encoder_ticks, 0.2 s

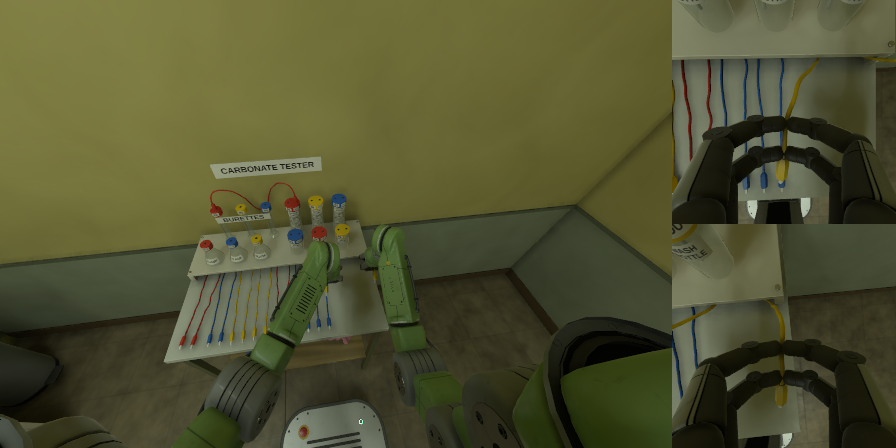R joints 1 -2 29 88 138 117 -127, 556 -214 115, 32 -4 -95, -7 -100 2, 0, tips 18 -9 132, 18 6 132, -18 6 132, -18 -10 132. L joints -31 -15 72 41 142 97 -91, 528 -30 112, 32 -3 -95, -5 -100 2, 0, tips 18 10 132, 18 -5 132, -18 -7 132, -18 8 132. Torso joints 739. Base. Camera 113 -12 826, 68 -9 -73, -13 -99 0
2057,2021,2374,3048,3624,3382,604,0,18,-9,132,18,6,132,-18,6,132,-18,-10,132,1696,1883,2868,2511,3668,3156,1011,0,18,10,132,18,-5,132,-18,-7,132,-18,8,132,739,0,0,2048

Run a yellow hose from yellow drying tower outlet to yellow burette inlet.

2006,1988,2336,3139,3662,3188,772,0,18,-2,127,18,-5,125,-18,-6,125,-18,2,125,1719,1815,2860,2618,3625,3020,1123,0,18,3,127,18,5,125,-18,4,125,-18,-3,125,739,0,0,2048
